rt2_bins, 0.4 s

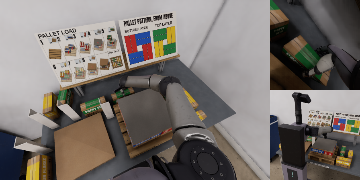R 604 -132 106, -20 0 -98, 98 1 -20, 74, tips 12 -4 105, 18 82 106, 3 83 106, -10 83 103. Base. Head -23 53. Camera 120 -31 788, 56 -24 -80, -39 -92 0

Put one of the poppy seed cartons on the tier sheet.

0 128 128 126 128 128 128 22 128 128 128 128 128 128 128 128 128 128 128 128 128 128 128 128 128
